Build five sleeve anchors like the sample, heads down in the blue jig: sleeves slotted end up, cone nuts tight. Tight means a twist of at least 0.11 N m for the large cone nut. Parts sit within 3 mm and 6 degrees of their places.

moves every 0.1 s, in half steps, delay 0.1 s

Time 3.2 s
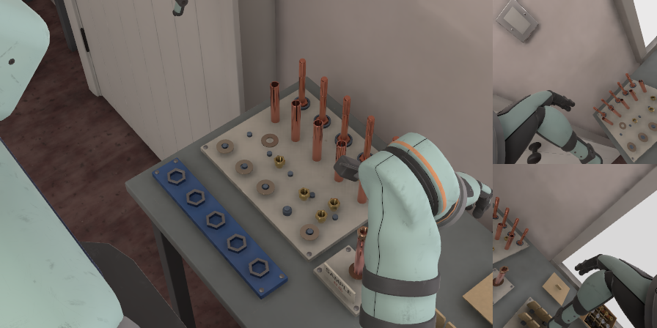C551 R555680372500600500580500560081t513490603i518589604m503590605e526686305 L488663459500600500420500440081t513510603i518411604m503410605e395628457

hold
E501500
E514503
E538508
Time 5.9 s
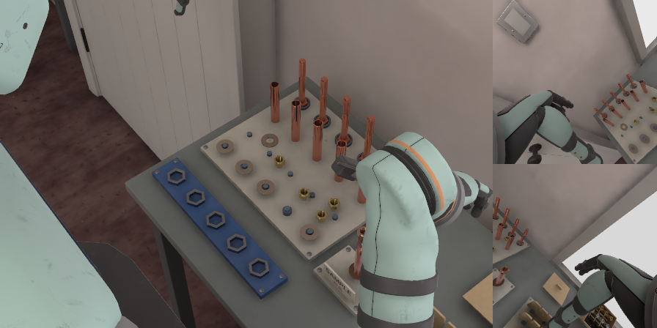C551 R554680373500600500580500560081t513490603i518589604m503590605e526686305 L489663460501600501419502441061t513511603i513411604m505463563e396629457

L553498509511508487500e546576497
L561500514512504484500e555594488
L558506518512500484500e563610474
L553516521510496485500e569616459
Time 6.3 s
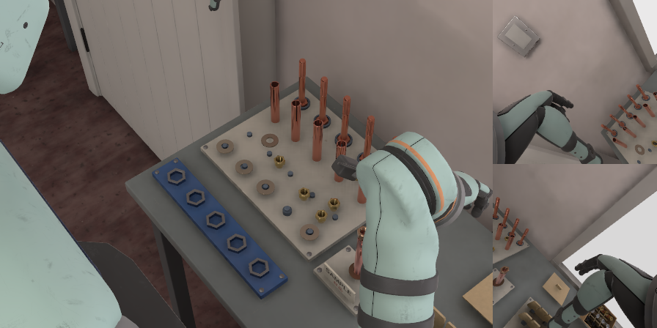C551 R554680373500600500580500560081t513490603i518589604m503590605e526686305 L502663463511599508417514446061t513511603i513411604m505463562e406645456

L543532524508490489500e571618442
L530550525503484496500e571614426
L515566519497480504500e567602414
L503580510493480508500e559588409
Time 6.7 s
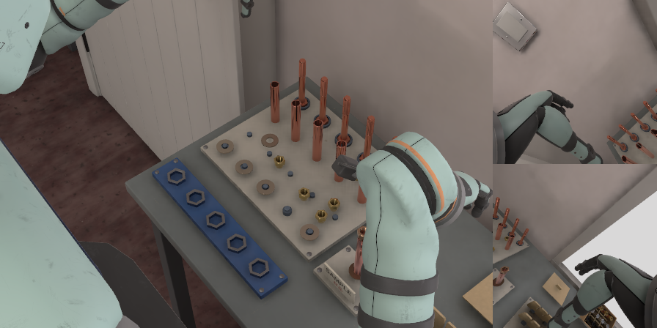C551 R554680373500600500580500560081t513490603i518589604m503590605e526686305 L510672469515598511423519439061t513511603i513411604m505463562e421670444

L495586498489482513500e552572409
L489584488488486516500e544554416
L488572482488488516500e534538430
L488554482491492512500e525524450
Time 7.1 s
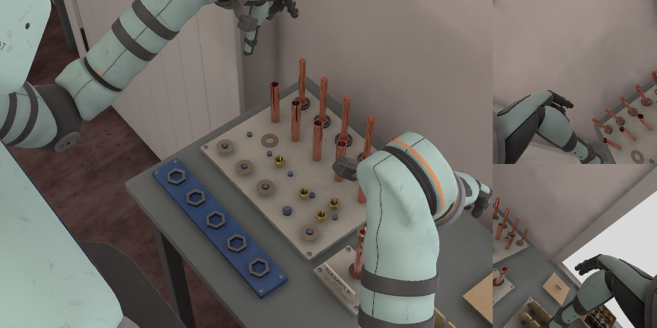C551 R554680373500600500580500560081t513490603i518589604m503590605e526686305 L509691469505600504429506429061t513511603i513411604m505463562e432685425

L493530488495496507500e514514472
Le508504489
L497498499
hold
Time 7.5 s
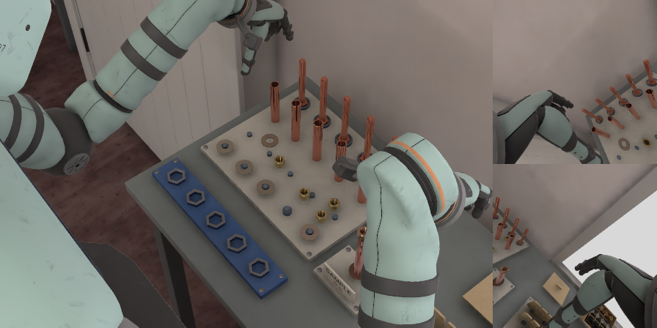C551 R554680373500600500580500560081t513490603i518589604m503590605e526687305 L507697467500600500431500427061t513511603i513411604m505463562e436689418

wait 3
L498496497
L498494497
L498494497
hold
hold
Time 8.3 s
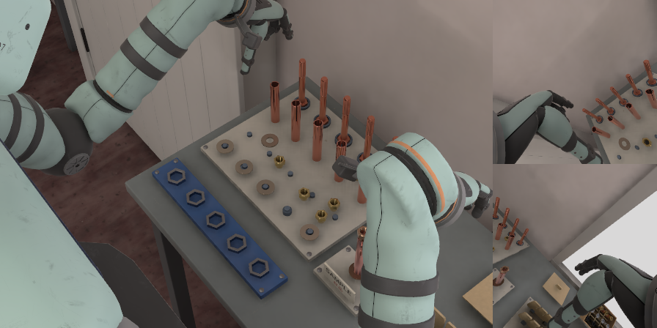C551 R554680373500600500580500560081t513490603i518589604m503590605e526686305 L507697466500600500431500427061t513511603i513411604m505463562e436689418

L498512497t500498501i500502501
L498530497t500493501i500507501
L498556497t500490498i499511496
L498580497t500488494i500512493
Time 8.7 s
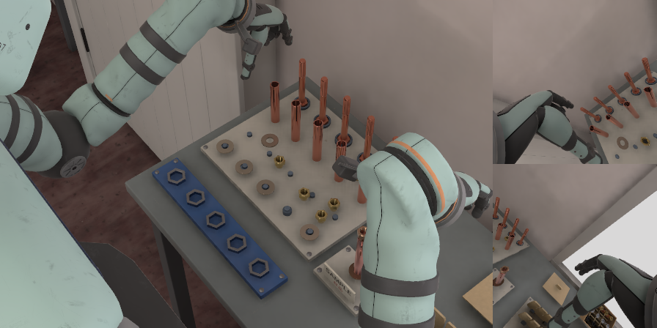C551 R554680373500600500580500560081t513490603i518589604m503590605e526686305 L507700466500600500431500427058t513509604i513414605m505463562e434690417

L497598495i500512487
L497606495i500510489
L498606497t497501492i500509493
L499602498i500503498
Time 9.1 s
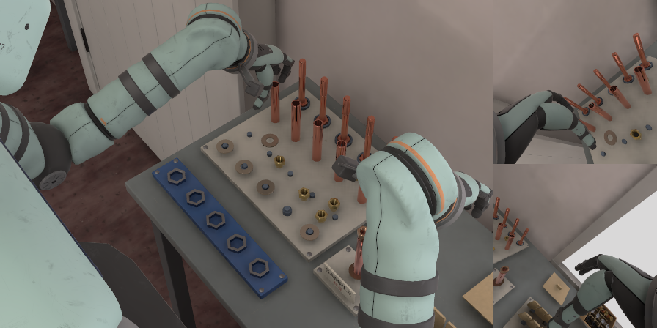C551 R554680373500600500580500560081t513490603i518589604m503590605e526686305 L507721466500600500431500427032t514492605i513430594m505463562e427693415

L499582498t499501488i501503500
L499560498t499494492i500501500
L499536498t499499500i500503499
L498518497500500500500t500493501i501508498m500500498
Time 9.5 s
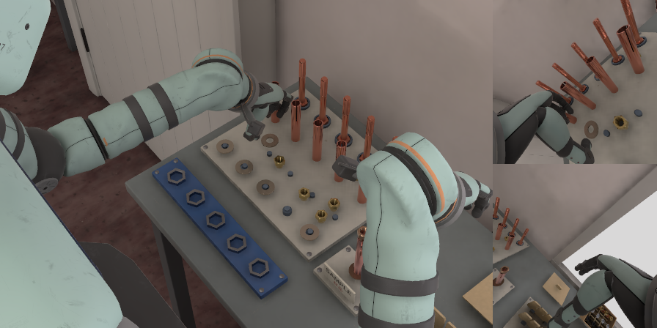C551 R554680373500600500580500560081t513490603i518589604m503590605e526686305 L507740466500600500431500427030t513492594i514435592m505463562e426694414

Lt500499498i500500501m500501500
L499498498t500499496i499498501m500500501
Li499496501m500500501
Lt500499498
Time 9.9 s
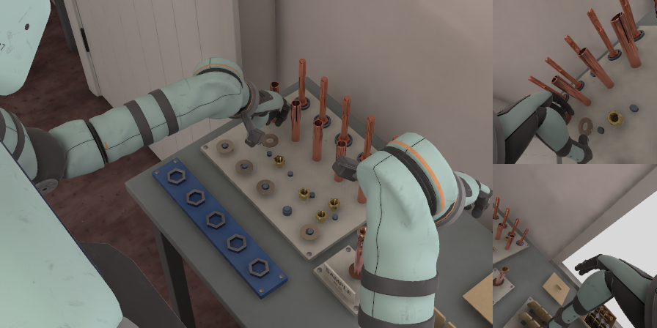C551 R554680373500600500580500560081t513490603i518589604m503590605e526686305 L507743465500600500431500427025t513488592i514437592m505464562e426694413

L500498500t501497500
L500508500t501497500
L500520500
L500522500
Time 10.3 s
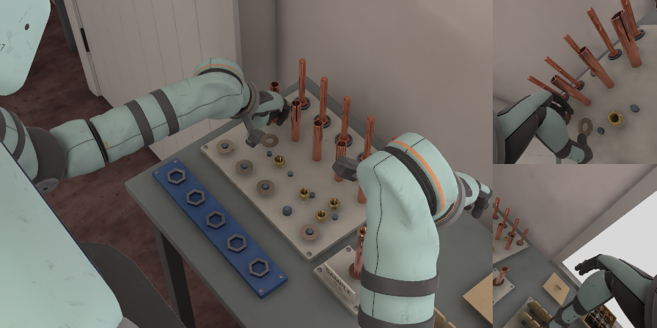C551 R554680373500600500580500560081t513490603i518589604m503590605e526686305 L507744466500600500431500427024t513487591i513436592m505463562e426694414

L499516498
L498508497
hold
hold
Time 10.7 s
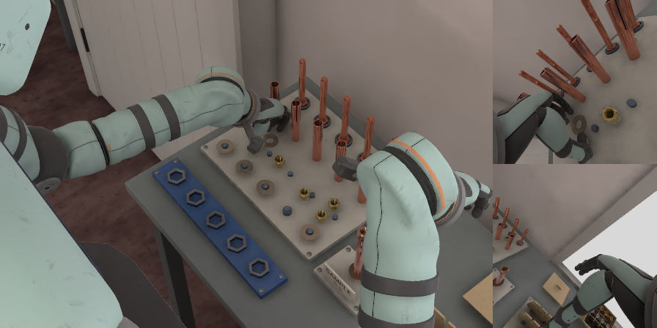C551 R554680373500600500580500560081t513490603i518589604m503590605e526686305 L507748466500600500431500427024t514486591i513436591m505463562e427693414

Lt500497500i500505500
hold
Lt500497500
Lt500497500i500505501
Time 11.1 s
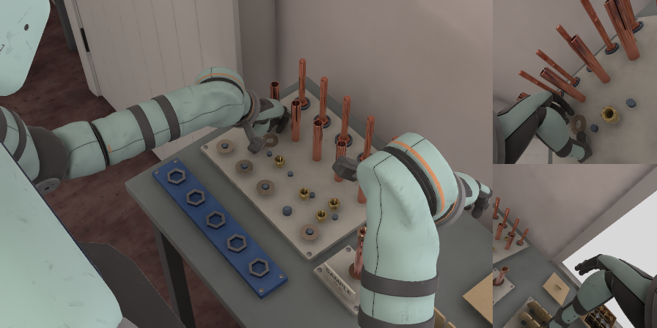C551 R554680373500600500580500560081t513490603i518589604m503590605e526686305 L507748466500600500431500427020t513484591i514439591m505463562e427693414

hold
Li501505501
Lt501497500i501505500
Lt501497500i501505500
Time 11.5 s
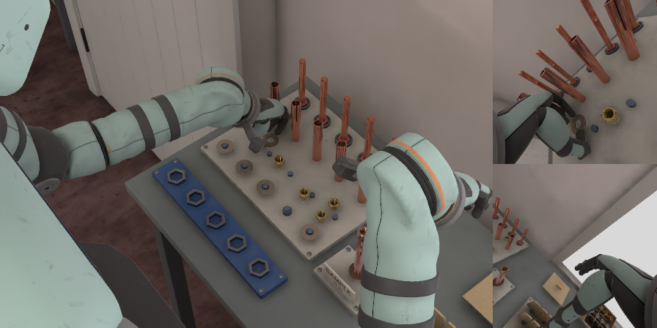C551 R554680372500600500580500560081t513490603i518589604m503590605e526686305 L507748466500600500431500427015t513481591i514444592m505463562e427693414

L499500498t500500499i500501499
Lt500497499i500503499m500500498
Lm500500497
Lt500496499i500504499
Lm500500497
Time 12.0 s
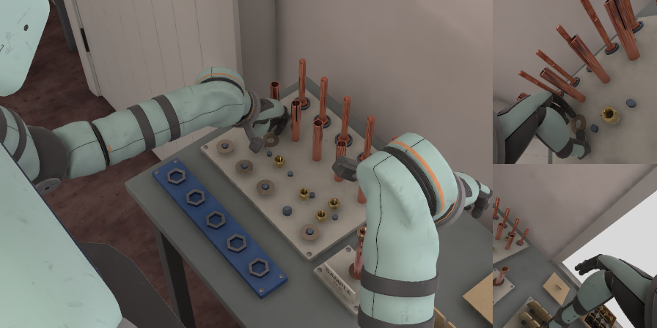C551 R554680372500600500580500560081t513490603i518589604m503590605e526686305 L507748466500600500431500427014t514481591i514444591m505463561e427693414

Lm500500497
hold
L499496498
L499490498m500500497
